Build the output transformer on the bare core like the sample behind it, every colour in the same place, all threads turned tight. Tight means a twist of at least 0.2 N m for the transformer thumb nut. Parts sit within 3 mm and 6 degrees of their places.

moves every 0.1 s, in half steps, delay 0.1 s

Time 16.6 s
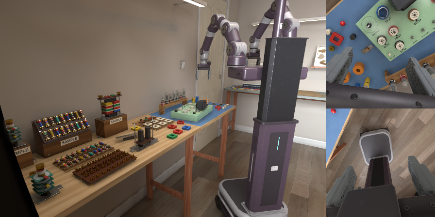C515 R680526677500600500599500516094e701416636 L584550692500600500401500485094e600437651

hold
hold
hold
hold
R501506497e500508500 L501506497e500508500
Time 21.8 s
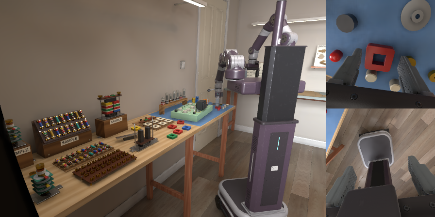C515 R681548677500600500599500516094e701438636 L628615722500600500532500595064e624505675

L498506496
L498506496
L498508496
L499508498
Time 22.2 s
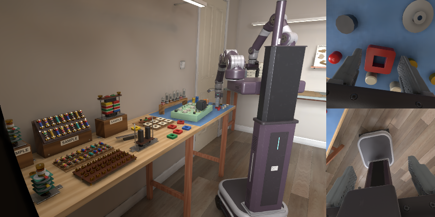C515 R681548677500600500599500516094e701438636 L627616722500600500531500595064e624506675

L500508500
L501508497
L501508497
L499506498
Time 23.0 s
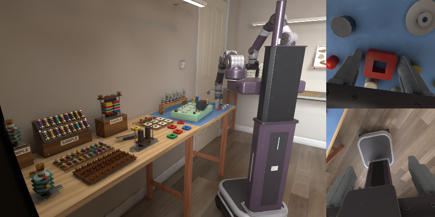C515 R681548677500600500599500516094e701438636 L627620721500600500531500595064e624509676

hold
L499498498
hold
hold
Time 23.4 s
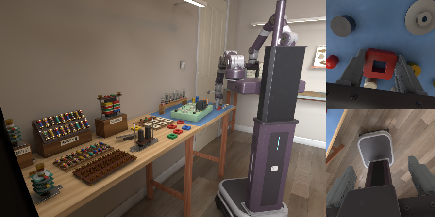C515 R681548677500600500599500516094e701438636 L627620721500600500531500595051e624509676

hold
L501484497
L501466497
L501442497
L499424498
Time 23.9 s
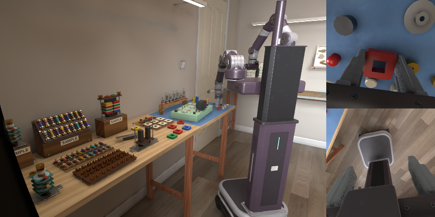C515 R681548677500600500599500516094e701438636 L627617721500600500531500595051e624506675

L499410498
L500402496
L501398497
L501400497
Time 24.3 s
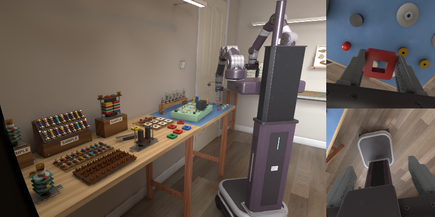C515 R681548677500600500599500516094e701438636 L627598721500600501531499595051e624490673

L501410497
L499424498
L499446498499500498500
L499464498
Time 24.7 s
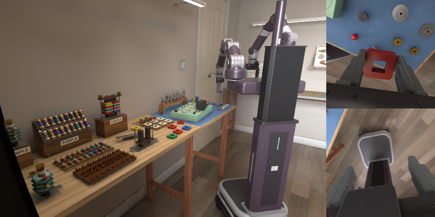C515 R681548677500600500599500516094e701438636 L627579721499600500531500595051e624476668

hold
L501494497
hold
hold
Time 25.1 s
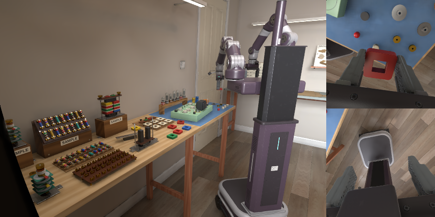C515 R681548677500600500599500516094e701438636 L627575721500600500531500595051e624474666

hold
B496504500
B489512500
L497496495 B481520500
B473527500
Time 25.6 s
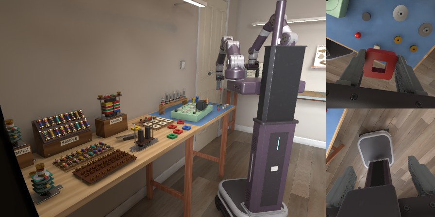C515 R680548675499600500599501516094e699438634 L626575720500600500531500595051e622474664

B467533500
B462539500
B458543500
B456546500
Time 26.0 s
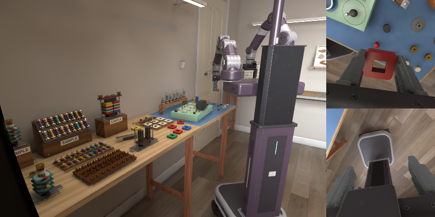C515 R667548658500600500599500516094e688438617 L614575703500600500531500595051e610473648

B455547500
B455546500
B457544500
B460541500
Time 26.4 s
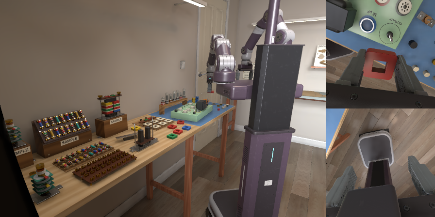C515 R652548638500600500599500516094e670438595 L599575683500600500531500595051e593474625

B464537500
B470531500
B477524500
R505500502 B484516500
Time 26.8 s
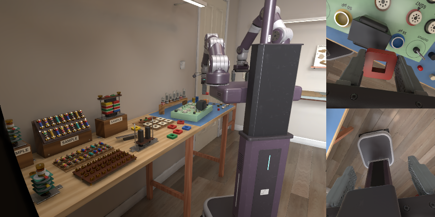C515 R636548617500600500599500516094e657438577 L582575662501600500531499595051e579474607

B492508500
hold
hold
hold
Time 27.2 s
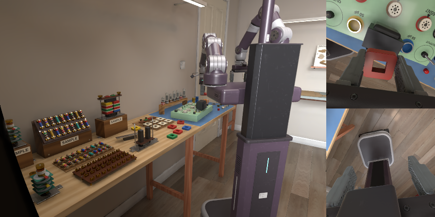C515 R632548612500600500599500516094e653438572 L579575657500600500531499595051e576474602

hold
hold
L489496483500496500500
L480498470500494500500
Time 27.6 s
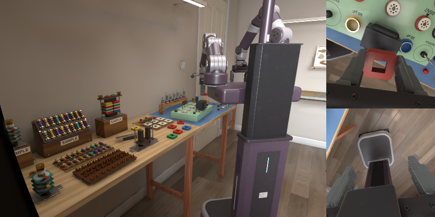C515 R633548612500600500599500516094e653438572 L579575657500600500531500595051e576474602

L465498453500490500500
L452498435500484500500
L444498423500482500500
L439498414498480501500
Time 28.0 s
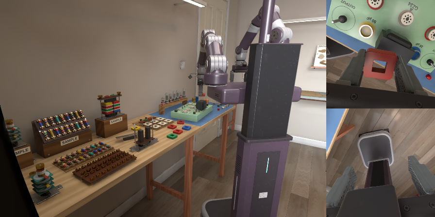C515 R633548613500600500599500516094e653438572 L572575648501600501523499597051e571468598

L438498412498480501500
L438498412498480501500
L438498415498480501500
L437498413498480501500
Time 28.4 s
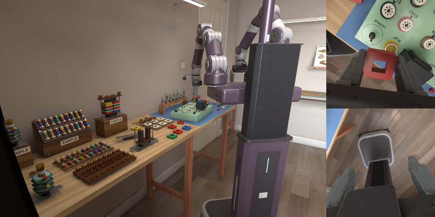C515 R633548612500600500599500516094e653438572 L558575629501600501508499600051e564460589

L438498412498480501500
L438498412498478501500
L439500414498478501500
L439500414498480501500
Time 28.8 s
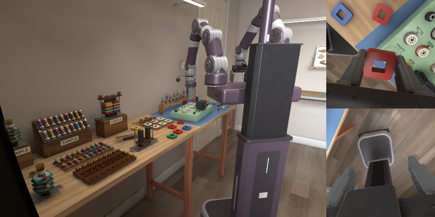C515 R632548612500600500599500516094e653438572 L544575611501600501492499600051e554455581

L438498415498480501500
L437498413498480501500
L438498415499480503500
L439500414499480503500
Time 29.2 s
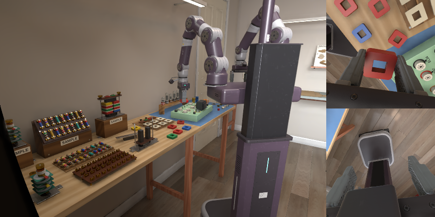C515 R632548612500600500599500516094e653438572 L530576592501600501477500597051e545453571

L439498414498478501500
L438498415498478501500
L438498415498480501500
L438500415498480501500
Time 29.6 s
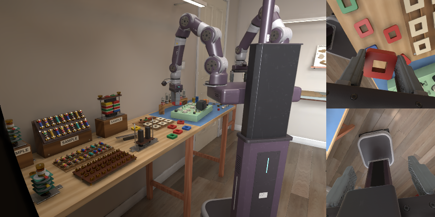C515 R632548612500600500599500516094e653438572 L517576574501600501462499592051e535452559

L438500415496480502500
L437498413496480502500
L437498413499480503500
L438498415499480503500
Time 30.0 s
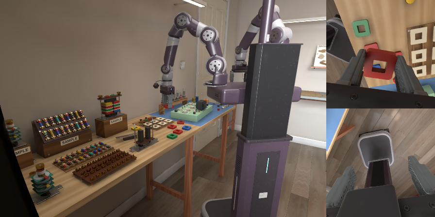C515 R632548612500600500599500516094e653438572 L503576555501600501448500586051e527453547

L438498415498478501500
L435498414498478501500
L435498414498480501500
L438498415498480501500
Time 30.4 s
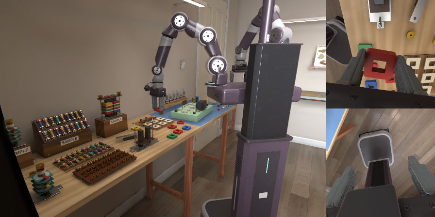C515 R632548612500600500599500516094e653438572 L489576537501600501435499576051e520456535

L438498415498480501500
L438498417498480501500
L447500428498482501500
L456502444496486502500
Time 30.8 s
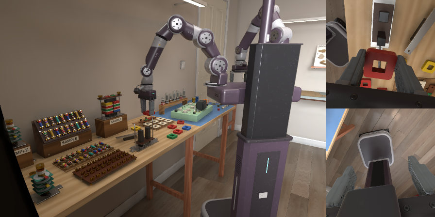C515 R632548612500600500599500516094e653438572 L475576518501600501424500565051e515461524

L473510464496492502500
L489516483498496501500
L495510494
hold
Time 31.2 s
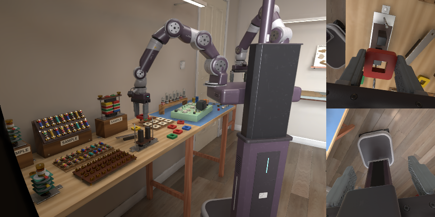C515 R632548612500600500599500516094e653438572 L469579510501600500420501560051e511466519

hold
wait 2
L503498501
L504496503
hold
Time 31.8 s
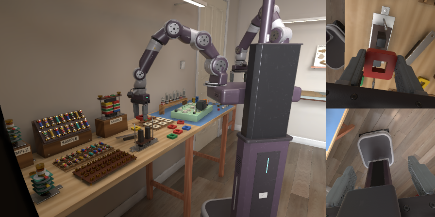C515 R632548612500600500599500516094e653438572 L469580510500600500420500560051e511467519

hold
hold
L500512496501500502500
L497526490
L494540487
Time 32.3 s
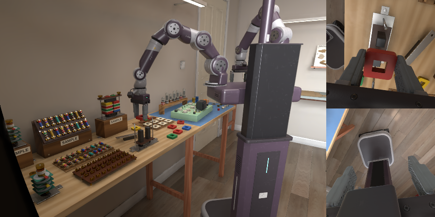C515 R632548612500600500599500516094e653438572 L468581510500600500420500560051e510467519

L491548487
L495546489
R503500501 L499538494
L501526497
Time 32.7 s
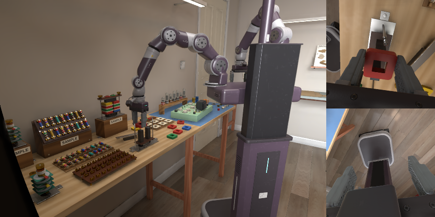C515 R632548612500600500599500516094e653438572 L467591507500600500420500560051e506476516

L500518500
L503520501
L503528501
L503540501
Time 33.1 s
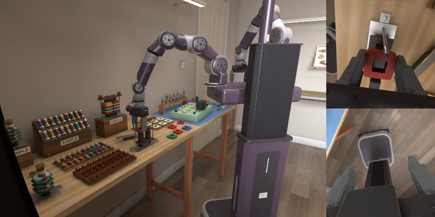C515 R632548612500600500599500516094e653438572 L466597507500600500420500560051e504480516

L501548502
L501550502
L503544501
L503530501
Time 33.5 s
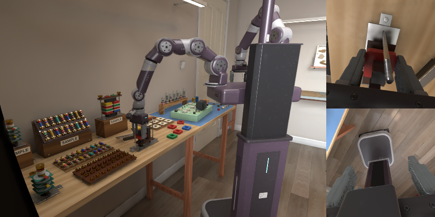C515 R632548612500600500599500516094e653438572 L466607507500600500420500560051e501489515

L503518501
L503508501
hold
hold
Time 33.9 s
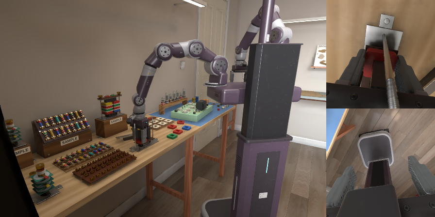C515 R632548612500600500599500516094e653438572 L466612507500600500420500560051e500493515

L503500501502500499513
hold
hold
hold
